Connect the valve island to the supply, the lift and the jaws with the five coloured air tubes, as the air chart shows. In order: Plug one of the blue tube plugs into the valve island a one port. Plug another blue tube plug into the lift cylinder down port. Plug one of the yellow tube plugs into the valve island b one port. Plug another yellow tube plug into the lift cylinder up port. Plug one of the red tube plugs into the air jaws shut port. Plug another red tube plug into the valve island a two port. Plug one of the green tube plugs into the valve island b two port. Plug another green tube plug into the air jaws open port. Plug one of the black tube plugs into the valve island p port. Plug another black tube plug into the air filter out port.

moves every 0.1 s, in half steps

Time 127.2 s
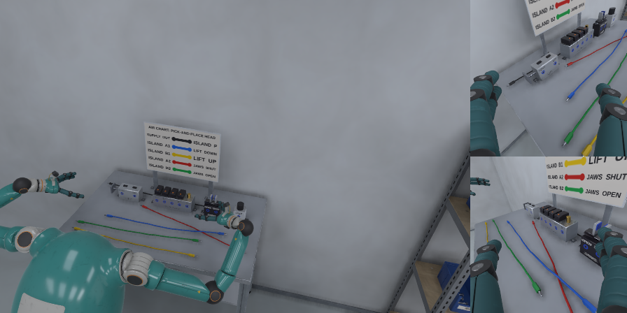C531 R491765561431522569571506570126t500425646i512574647m488574647e500805476 L325757586571538559555523420126t500575645i512426647m488426647e228773518

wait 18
Rt500501500i500499500m500499500 Lt500499500i500501500m500501500
R500498500t500509500i500491500m500491500 L500498500t500491500i500509500m500509500
R500496500t500512500i500488500m500488500 L500496500t500488500i500512500m500512500
Rt500511500i500489500m500489500 Lt500489500i500511500m500511500
Rt500508499i500490499m500490499 Lt500492500i500511500m500511500
Rt500507500i500489500m500489500 Lt500493500i500511500m500511500
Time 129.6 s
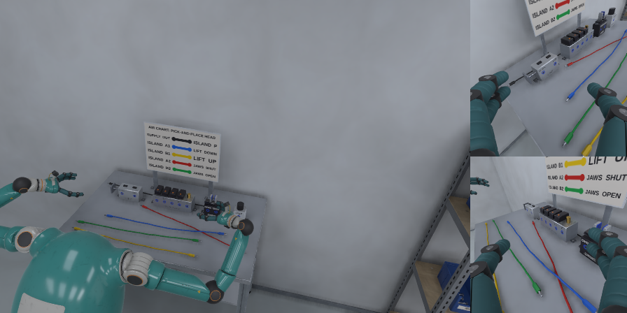C531 R491764561431522569571506570104t500438646i512560647m488560647e500804476 L325756586571538559555523420105t500562646i512440647m488440647e228773519

Rt500506500i500489500m500489500 Lt500494500i500511500m500511500
Rt500506500i500488500m500488500 Lt500494500i500511500m500511500
Rt500507500i500489497m500489497 Lt500494500i500511497m500511497
R500494500t500508500i500489492m500489492 L500494500t500493500i500511493m500511493e501504510
R500480498t500508500i500488486m500488486e500482500 L500480498t500492499i500512487m500512487e504508524
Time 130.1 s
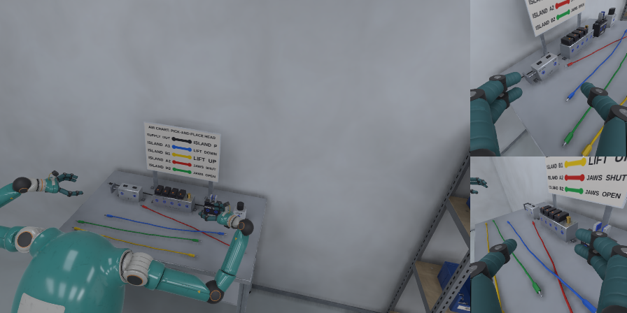C531 R491764561431522569571506570076t500448646i512542644m488542644e500804476 L325756586571538559555523420078t500553646i512458644m488458644e228774519

R500462498502500500500t500509497i500488487m500488487e498466500 L500464498502500500500t500491497i500512486m500512486e506500530
R500450498t500509494i500489491m500489491e498452500 L500452498t500491494i500511490m500511490e506484530
R500444500t500509490i500490496m500490496e500446500 L500444498t500491491i500511495m500511495e508472530
R500442500t500511487i500491499m500491499e502444500 L500442498500500500500t500489488i500510499m500510499e506466526
R500452498t500511489i500495500m500495500e500452498 L500452500t500489489i500505500m500505500e505466514
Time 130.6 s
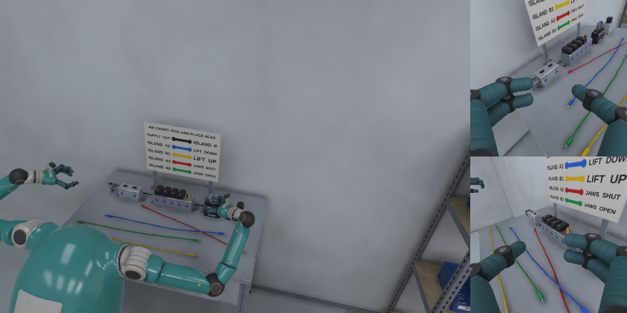C531 R490750560431521569571505570044t500463636i512525631m488525631e501791477 L324742585571537560555524420045t500537637i512475630m488475630e230769527

R500460498502500500500t500509493i500496500m500496500e496460496 L500460500t500491493i500504500m500504500e503468508
R500456498t500506498e496454496 L500454498502500500500t500493497e503466508
R500454500t500505500e496450496 L500454498t500494499e502464506
R500458500t500505500e496450496 L500458500t500495500e502462502
R500462500t500505499e494452494 L500462500t500496500e502464502
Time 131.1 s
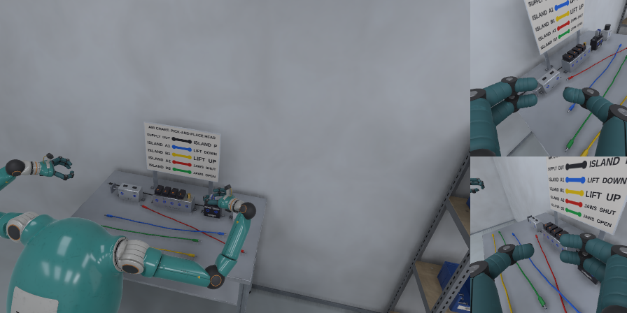C531 R490738560430520569571505570029t500474630i512521631m488521631e499779476 L324731585571536560555524420030t500525629i512479630m488479630e231759529

R500466500t500505499i500498499m500498499e493452492 L500464500t500495499i500502499m500502499e504466502
R500476502498500500500t500502500i500499500m500499500e491456491 L500474502498500500500t500498500i500500501m500500501e504472498
R502494506496500500500i500498499m500498499e491470491 L500490506496500500500t500498499i500502499m500502499e506486502
R502506506i500501500m500501500e496488494 L502504506t500500501i500499500m500499500e506500506
Le502506504
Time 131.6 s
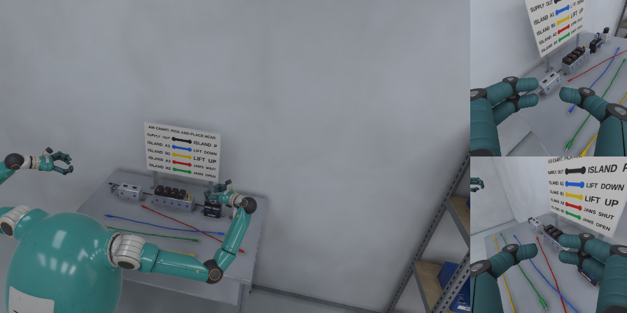C531 R490734561430522568571506570024t500478629i512520630m488520630e498770474 L325726586571537559555523420025t500522629i512480630m488480630e232754529

R500498500
hold
hold
hold
L504498498498502498500
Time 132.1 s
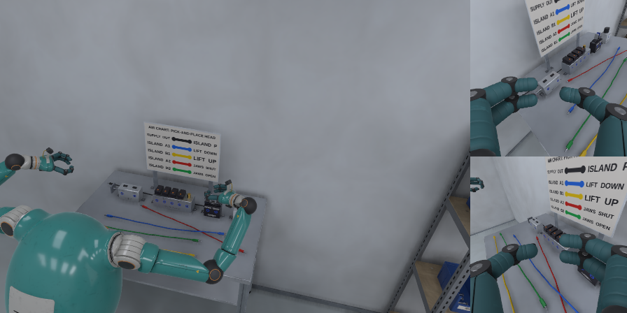C531 R491734561430522569571506570026t500478629i512521630m488521630e498770474 L325726586571537559555523420026t500522630i512479630m488479630e232754530

L514496493493504492500
L525494486487508485500
L535494480480510477500
L542490473474514472500
L550484467466518466500
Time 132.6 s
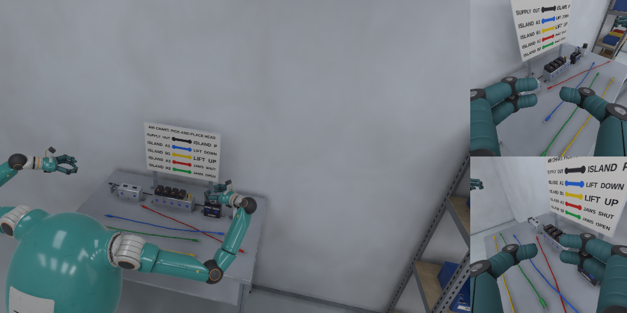C531 R490734561430522569571506570026t500478629i512521630m488521630e498770474 L334724580583532546549498413026t500522630i512479630m488479630e233755532

L554478462459520461500
L557472458449520455500
L555464456441522454500
L553452456433524450500e512500525
L545444461422526449500e514502527
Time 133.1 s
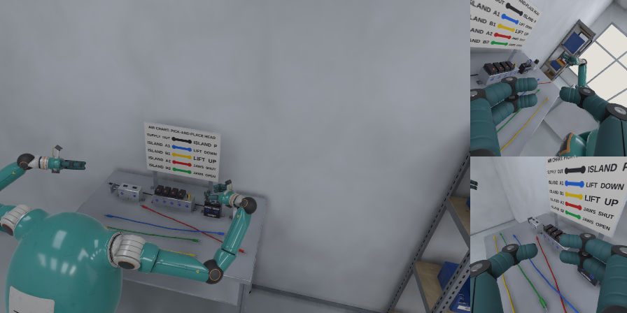C531 R490734561430522569571506570026t500478629i512521630m488521630e498770474 L349714568598509515517437425026t500522630i512479630m488479630e236755538

L540438467412528448500e514502527
L533434480404528448500
L526430498394528451500
L521434519387528454500
L519442541379528456500
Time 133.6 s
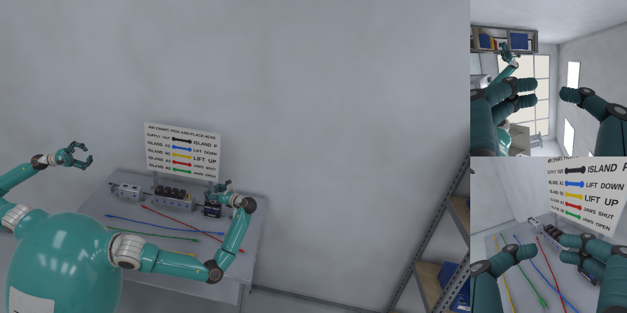C531 R490734561430522569571506570026t500478629i512521630m488521630e498770474 L356695567595469500469406513026t500522630i512479630m488479630e241754546

L516458561373526458500
L518480581367524461500
L521504599363520465500
L523532609364516469500
L526560613362510469500
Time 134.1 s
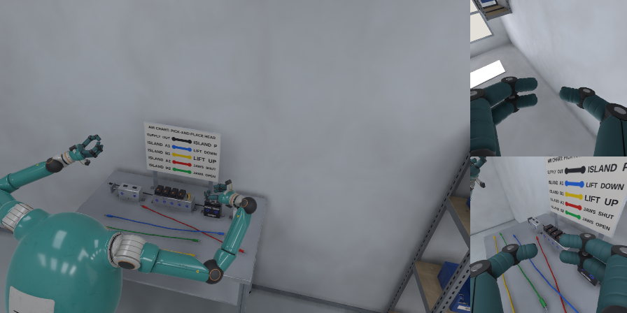C531 R490734561431522569571506570026t500478629i512521630m488521630e498770474 L362695593584458534461497592026t500522630i512479630m488479630e246751555

L527588608360502471500
L524606595366496475500e526486530
L517616575372488479500e526482528
L512618553380480480500e526482530
L506616532389476485500e528482530
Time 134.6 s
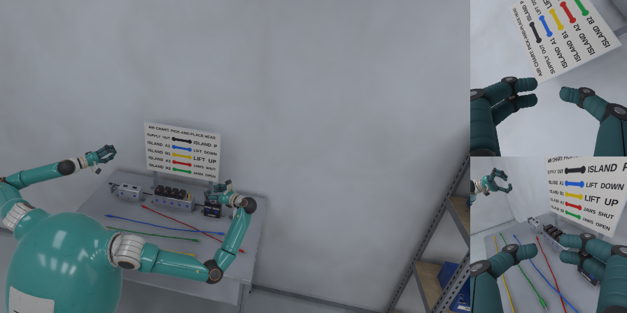C531 R490734561431522569571506570026t500478629i512521630m488521630e498770474 L367726614574504568467590530026t500522630i512479630m488479630e254749563

L501608514401472489500e530484530
L498594496411470492500e532484528
L493584482422470497500e532486526
L488572471430468503500e532484526
L486566465436468506500e534486526
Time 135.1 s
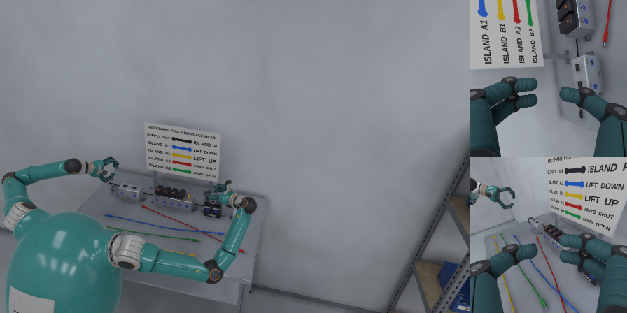C531 R490734561430522569571506570026t500478629i512521630m488521630e498770474 L365751611555553564475584452026t500522630i512479630m488479630e262745570

L483552461446470508500e532486522
L481544459453472511500
L479534459461474513500
L477528461467476514500
L478520465473480514500
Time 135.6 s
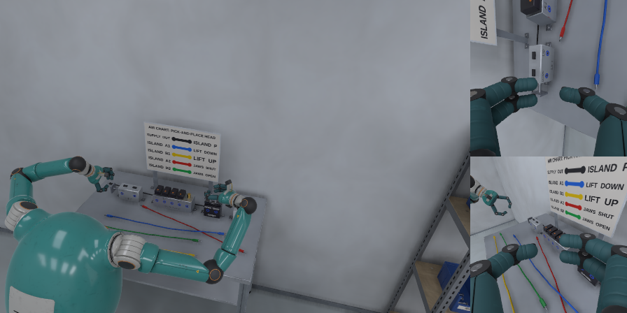C531 R491734561430522569571506570026t500478629i512521630m488521630e498770474 L359762600534580550483557419026t500522630i512479630m488479630e269742575

L480514469477484514500
L482510475483486511500
L485508481487488509500
L489506485491492509500
L493502490
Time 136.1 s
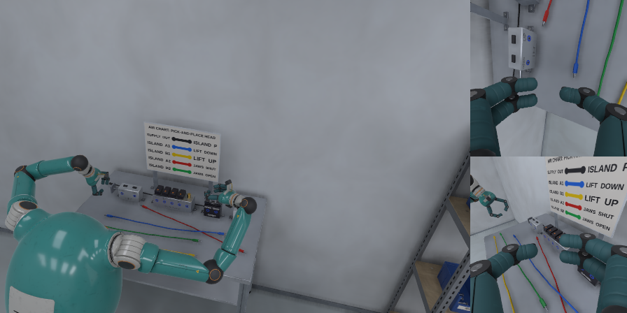C531 R490734561430522569571506570026t500478629i512521630m488521630e498770474 L355764594522588541488544411026t500522630i512479630m488479630e273740577

L498500496498498502500
hold
hold
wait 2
R498496500500502504500
R496488502501502510500
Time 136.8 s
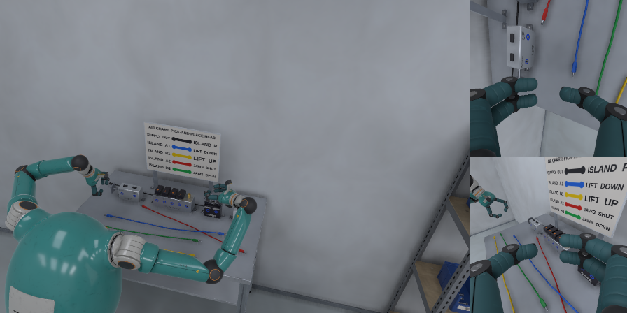C531 R490733561431521569571507570026t500478629i512521630m488521630e498770474 L355764594521589541488544411026t500522630i512479630m488479630e273740577

R492480507501502514500e502500496
R491472509501504520500e502498494
R486464507500504526500e500500494
R486456507500504534500e500500494
R487454509499504540500e499502492
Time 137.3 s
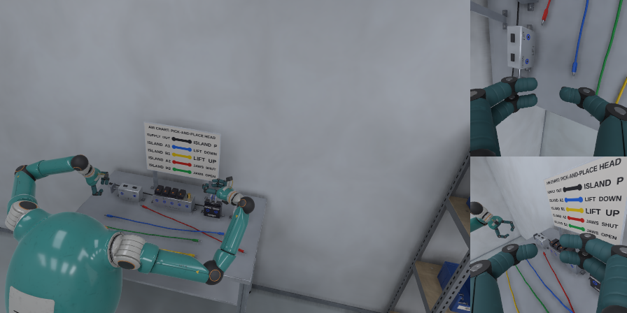C531 R488725563430506571570521568026t500478629i512521630m488521630e498770473 L354764594521589541488544411026t500522630i512479630m488479630e273740577

R489444509499502546500e500504494
R490436507497500550500e500502494
R494436504496500558500e499504492
R498430502494498565500e499504490
R504434504491496569500e499504490
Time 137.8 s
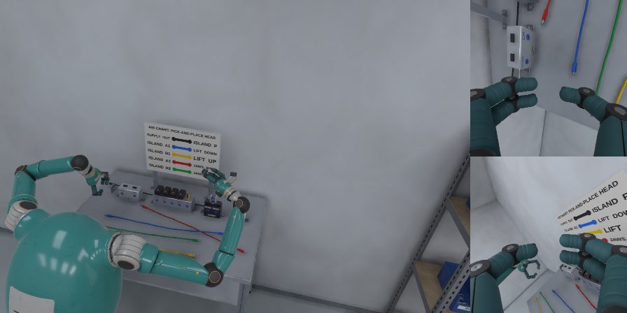C531 R486707565435474572551555566026t500478629i512521630m488521630e498770470 L355764594521589541488544411026t500522630i512479630m488479630e273740577

R512432503489492575500e499504490
R520436505487488579500e497506490
R527444508486486585500e499502490
R533452510484484587500e499500488
R539464513482484587500
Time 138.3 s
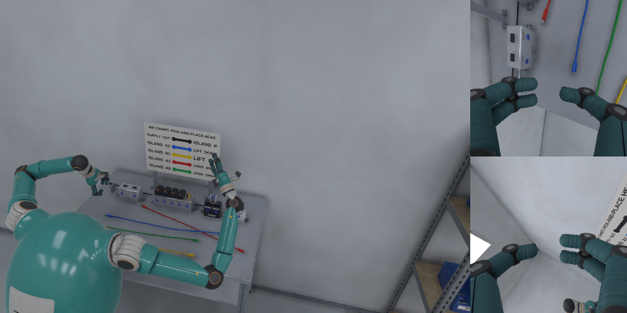C531 R492690566459443571490580559026t500478629i512521630m488521630e498770468 L354764594521589541488544411026t500522630i512479630m488479630e273740577

R543476519480482590500
R544492525480482590500
R542504527480482592500
R540518531478484590500
R538534531478486588500
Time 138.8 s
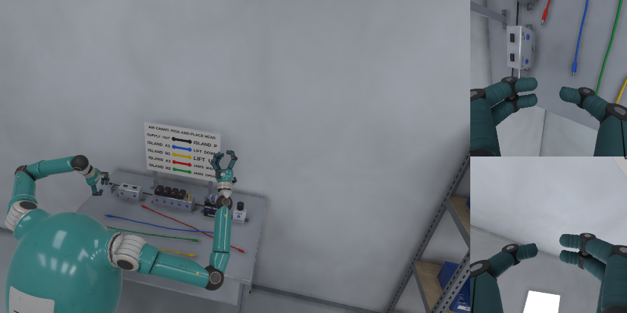C531 R504689573499439579423551538026t500478629i512521630m488521630e498768466 L355764594521589541488544411026t500522630i512479630m488479630e273740577

R534550532478488588500e506486494
R528562530478492586500
R522572527476494584500
R513580521475498580500e506482496
R509592513475504578500e506480494
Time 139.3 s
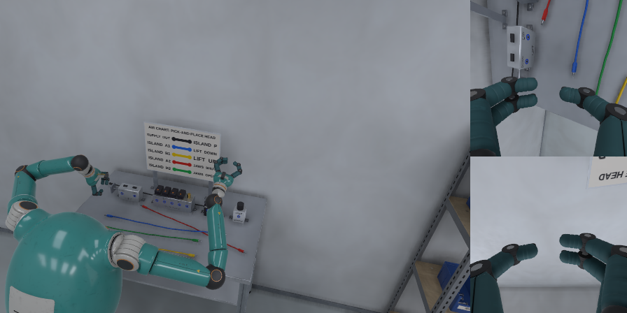C531 R512707581531469590405485527026t500478629i512521630m488521630e500765465 L355764594521589541488544411026t500522630i512479630m488479630e273740577

R504596506477508574500e506480494
R500600498477512570500e504484496
R495600488474514562500e504486498
R491596481476518558500e504486498
R488594473475520552500e504486498
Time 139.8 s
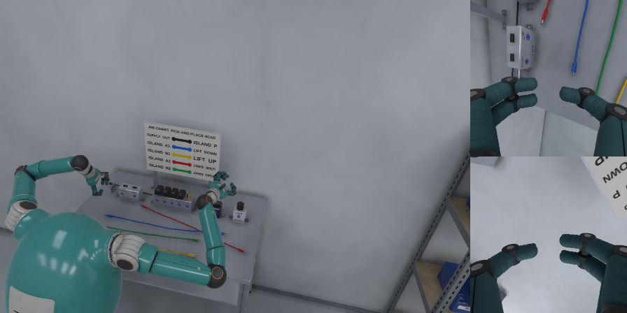C531 R512735579547513587434440545026t500478629i512521630m488521630e500762464 L355765594521589541488544411026t500522630i512479630m488479630e273740577

R486582469477520546500e504484498
R486578465477520540500e504488500
R485568463478522534500e504488500
R487560463482522529500e502490500
R488548465484518523500e502490500
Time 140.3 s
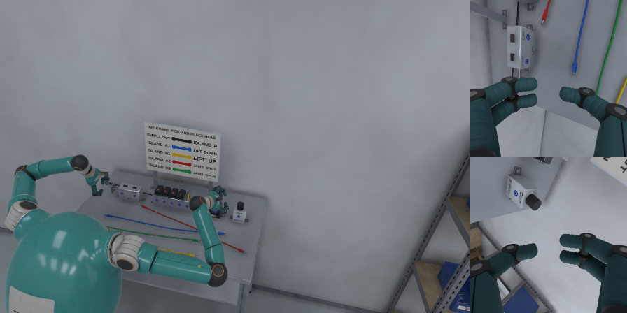C531 R508755570552546572468432566026t500478629i512521630m488521630e501759463 L355764594521589541488544411026t500522630i512479630m488479630e273740577

R490544467483516519500e502492500
R490534471487514515500e502494500
R492524476491512511500e502494500
R495520482493508509500
R497508490496506504500
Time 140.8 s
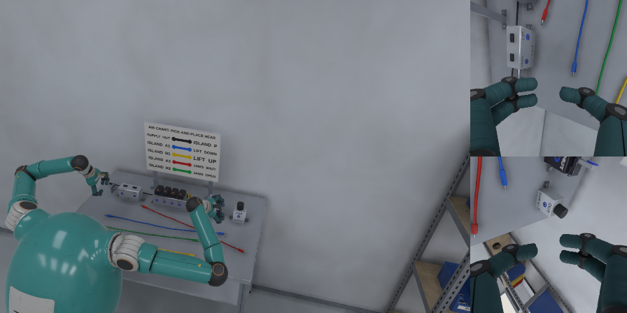C531 R506764562553560560485437576026t500478629i512521630m488521630e501758463 L355764594521589541488544411026t500522630i512479630m488479630e273740577

R500502496
R500502498498500500500
R500500500
hold
L500502500
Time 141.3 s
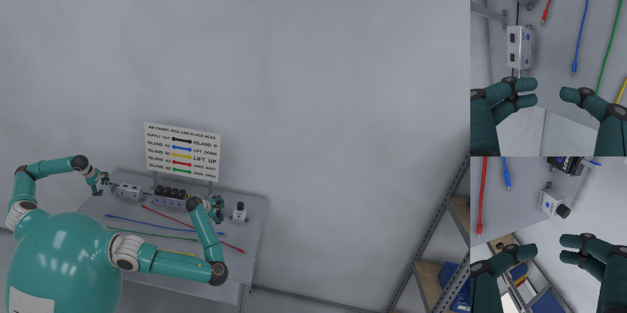C531 R506765561553561559486437577026t500478629i512521630m488521630e501758463 L355764594521589541488544411026t500522630i512479630m488479630e273740577

R500508502496500504500 L500512500
R500516506491500511500 L502526500498500500500
R503532512479500519500 L504552500494500502500
R503548518470500528500 L506574500490500505500
R503558522464500532500 L508582499481500509500
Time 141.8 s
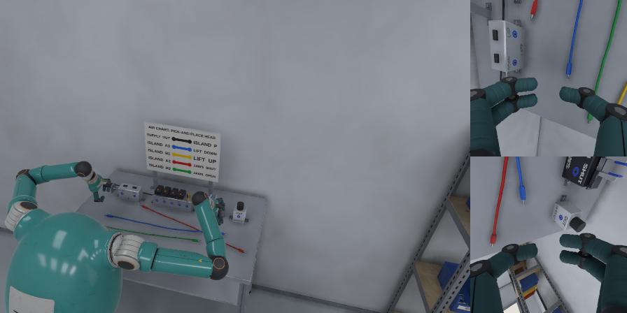C531 R506773564542578547496450587026t500478629i512521630m488521630e502757469 L355777593518591536487539409026t500522630i512479630m488479630e273746577

R502560524462500535500 L510578501469500514500
R504562524458500537500 L508572503461500519500
R504562524458498537500 L506564504457500523500e543510515
R502560524460498537500e485490577 L506550504463500521500e537492516
R501556522462500533500e487476573 L504532504477500512500e527490510
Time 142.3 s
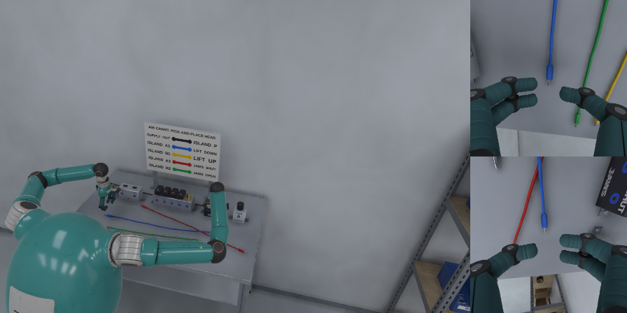C531 R506790570511599513506486599026t500478629i512521630m488521630e499757488 L357794593502600503484504401026t500522630i512479630m488479630e283750580

R501542514470500524500e486484561 L502516500488500505500
R501528510481500517500e487490543 L500506500496500502500
R500514504491500509500e493492520
L500498500
hold
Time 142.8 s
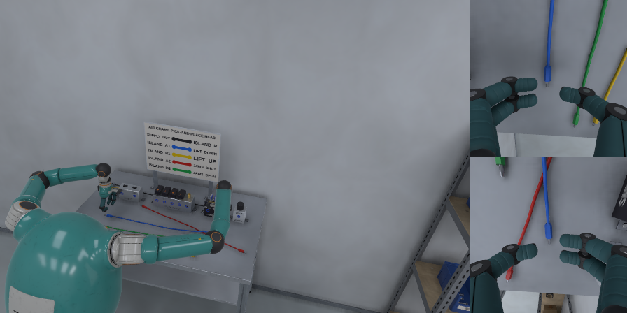C531 R506795571500600500507500600026t500478629i512521630m488521630e497754498 L357796593500600500484500401026t500522630i512479630m488479630e285750581

hold
R502514500 L502512500
R500530500 L502528502
R498548500 L504548502
R496558500500500500500 L504558504
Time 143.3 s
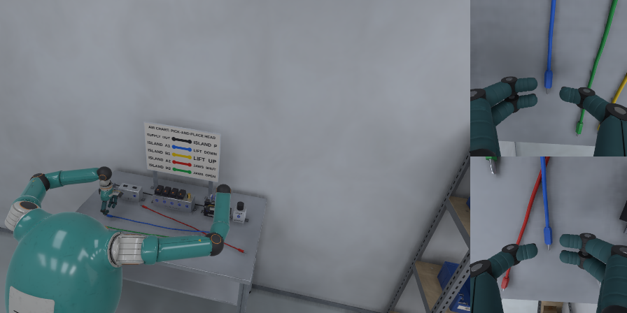C531 R506803571500600500507500600026t500478629i512521630m488521630e497756498 L358803594500600500483500401026t500522630i512479630m488479630e285753580

R498556500 L502556502
R498542500 L500544500500500498500
R500526500 L502528500
R500516500 L500516500
L500506500
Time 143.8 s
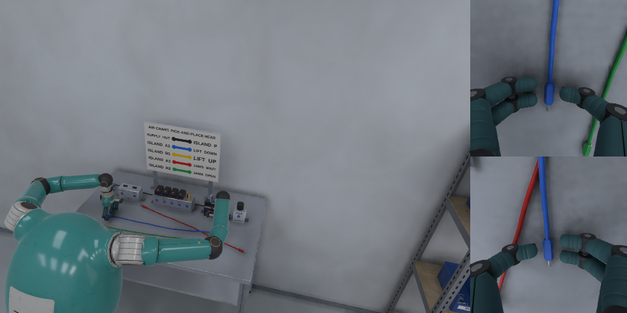C531 R505811571500600500507500600026t500478629i512521630m488521630e496761497 L358812594501600500484500401026t500522630i512479630m488479630e285758579

hold
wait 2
R500502500
L498502502
R500504500
Rt500504500i500496500m500496500 L498502500t500495499i500504500m500504500
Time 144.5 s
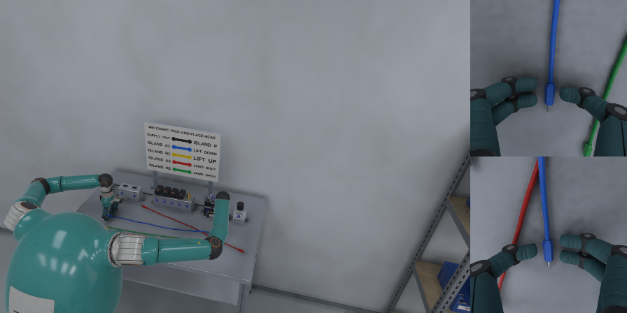C531 R505812571500600500507500600026t500478629i512521630m488521630e496761497 L358812594501600500484500401026t500522630i512479630m488479630e285759579

Rt500505500 L500502500
Rt500505500i500495500m500495500 Lt500495500i500504501m500504501
Rt500503500i500495500m500495500 Lt500497500i500504500m500504500
Rt500503500i500495500m500495500 Lt500498500i500505500m500505500
Ri500495500m500495500 Lt500498500i500505500m500505500
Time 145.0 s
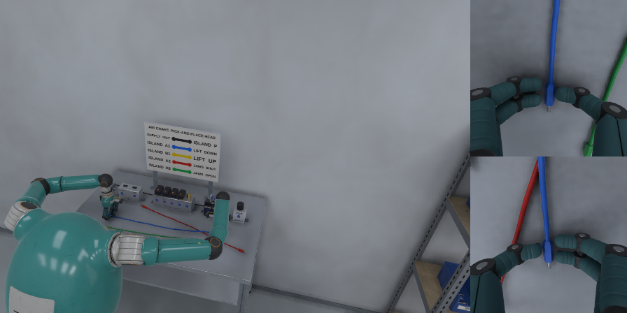C531 R505812571500600500507500600014t500484629i512515630m488515630e496761497 L358812594501600500484500401015t500516630i512485630m488485630e284759579

Rt500503500i500495500m500495500 Lt500497500i500505500m500505500
Rt500503500i500495500m500495500 Lt500497500i500505500m500505500
Rt500504500i500495500m500495500 Lt500496500i500505500m500505500
R500502500t500499500i500495500m500501500 Lt500496500i500505500m500505500
Rt500501499i500499499m500499499 Lt500500499i500501499m500501499
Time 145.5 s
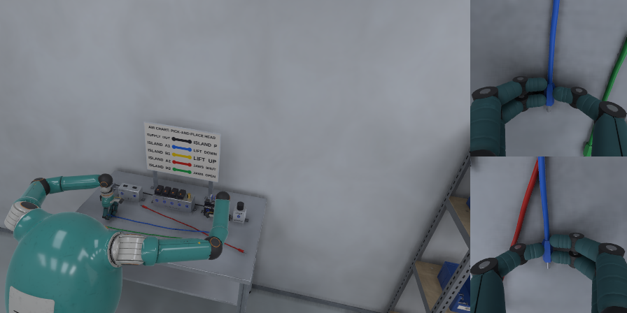C531 R505812571500600500507500600006t500486630i512509631m488510631e496761497 L358812594501600500484500401006t500513630i512490631m488490631e285759579

R500504498t500503497i500498498m500498498 L500502500t500498498i500502498m500502498
R500504498t500506496i500498497m500496498 Lt500496496i500503497m500503497
R500504500t500505497 Lt500495497m500504498
Rt500505498i500496498m500496499 L500502500t500494497i500504498m500505498
hold
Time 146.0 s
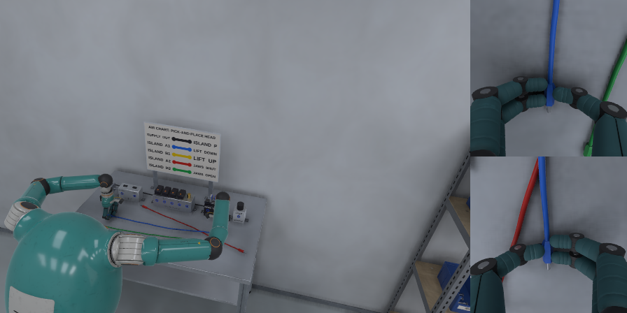C531 R505812571500600500507500600006t500487629i512509630m488510630e496761497 L358812594501600500484500401006t500513629i512490631m488490630e285759579

R500504500 L500504500t500495497
hold
L500502500
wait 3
R500500500t500509496i500492496m500492497 L500498500t500491495i500508495m500508496
R500494500t500515491i500487492m500488493 L500492500500502500500t500485490i500513492m500513493
R498480500500494500500t500517489i500485490m500485492 L502478498500506500500t500482488i500515490m500515491
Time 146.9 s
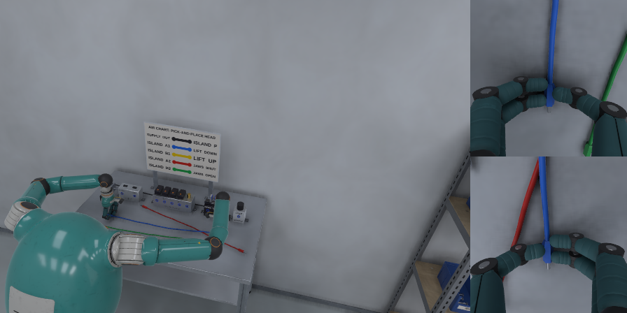C531 R505812571500600500506500600005t500487629i512509631m488510630e496761497 L358811594501600500482500402005t500513629i512491631m488490630e285759579

R494464498500488500500t500518488i500484489m500484491 L504464496500514502500m500516491
R486448497500478500500 L506448494500524502500t500482487i500515490
R474436496498470502500 L503438492500534500500
R449430493498464502500e510464499 L495432492500542500500
R427430491500458500500e514446495 L485432491498548500500
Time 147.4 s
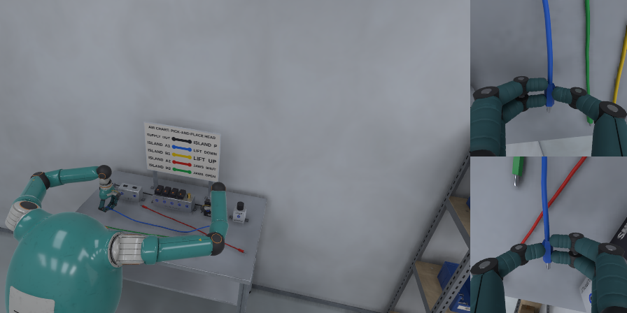C531 R497796570500600500480500598005t500487630i512509631m488510631e497755497 L358796592500600500455500411005t500513630i512491631m488490631e285751581

R411432488500454500500e512438497 L477432492498550500500e480440501
R403430487500454502500e506438504 L473430492500552500500e476432498
R401434487498454502500e499442512 L473436490500552500500e476442494
R399434489498452502500e495440520 L473436492498554500500e475440492
R401434491500454502500e490440527 L474434494498552500500e479446491
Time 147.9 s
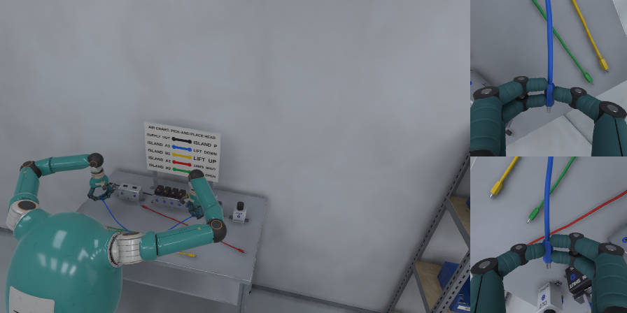C531 R471778567500600500441500581005t500487629i512509631m488510631e499738498 L351778590500600500418500443005t500513630i512491631m488490631e279735580

R399440493500454502500e484454537 L476440496498552502500e481452489
R396452505500456502500e475462552 L486452503500550500500e489456491
R395474521498460502500e464468567 L497474510500544500500e500476498
R394492539498464502500e453478579 L507492520498540500500e512496505
R393500549500466502500e444494586 L516502525498538500500
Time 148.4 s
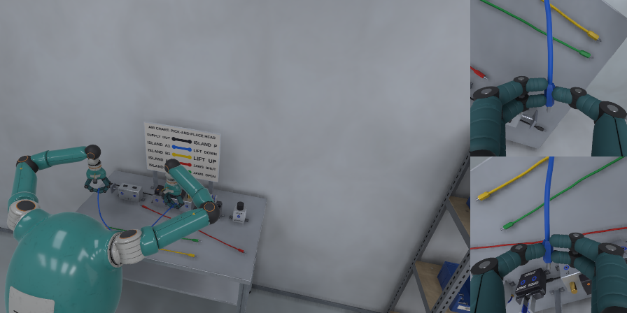C531 R443769572500600499415500553005t500487629i512509631m488510631e491728514 L349769592500600500402500482005t500513630i512491631m488490631e277727579

R393508553500468502500e436508587 L518508529500538500500
R393510553500468502500e427512583 L518510527500536500500
R393508553502468502500e421508578 L518510527500536500500
R397514551500470502500e421508570 L518516529500536500500
R421532549500476500500 L518532531500528500500
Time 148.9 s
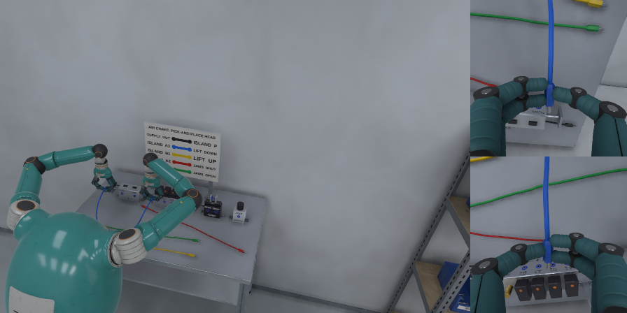C531 R415773586500600499404500527005t500488629i512509631m488510631e471730536 L354773600499600499401500515005t500513630i512491631m488490631e283730581

R445550550502482500500 L518550535502518500500
R473570550 L519570541502510500500
R491586549 L519584543
R501588548 L517588543
R503582546i500483488m500484490 L517580545
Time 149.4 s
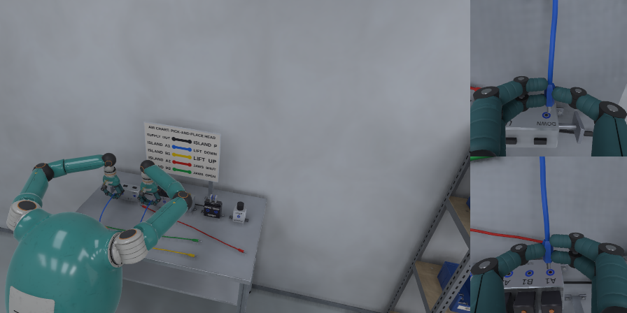C531 R410793600500600499402500521005t500488629i512509631m488510631e460740543 L359793611499600500402499521005t500513630i512491631m488490631e290740583

R503564544 L513564543
R505546542 L511544541
R504526532 L508524532
R505514520 L505514520
R503506510 L501506510i500516489
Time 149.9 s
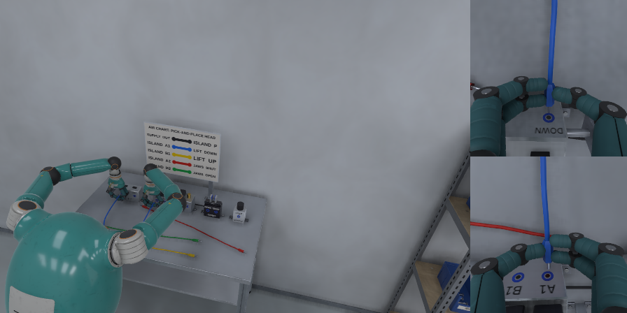C531 R412802608500600500402500521005t500487629i512509631m488510631e453745546 L361802619499600500402499521005t500513630i512491631m488490631e296745584

hold
hold
hold
hold
R504500502500498500500 L500500502500502498500
R508498503500496502500 L500502506
